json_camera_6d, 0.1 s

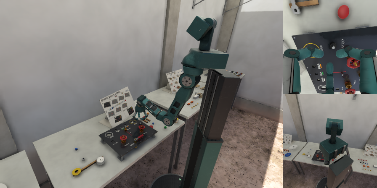R -16 228 1361, -4 91 41, 16 41 -90, 34, tips 0 -26 136, 22 13 136, -22 13 137. Base. Camera 899, 4 -91 -42
{"arm": {"position": [-0.016, 0.228, 1.361], "rotation": [0.986, -0.028, 0.162, 0.159, 0.410, -0.898], "gripper": 0.034, "thumb": [0.000, -0.026, 0.136], "index": [0.022, 0.013, 0.136], "middle": [-0.022, 0.013, 0.137]}, "base": [0.000, 0.000, 0.000]}

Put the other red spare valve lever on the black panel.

{"arm": {"position": [-0.011, 0.209, 1.411], "rotation": [0.983, -0.031, 0.180, 0.176, 0.416, -0.892], "gripper": 0.034, "thumb": [0.000, -0.025, 0.137], "index": [0.021, 0.012, 0.136], "middle": [-0.021, 0.012, 0.137]}, "base": [0.000, 0.000, 0.000]}
